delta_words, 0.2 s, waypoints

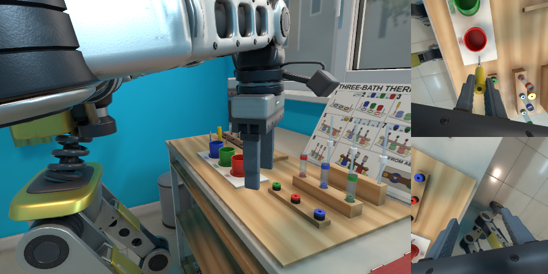R 78 152 342, 0 100 0, -48 0 -88, 68. L 111 137 626, 0 100 0, 100 0 -6, 16. Base. Camera 325, -1 26 96, 100 5 0

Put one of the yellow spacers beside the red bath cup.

R right 0 L down 6 close 5 B500500500
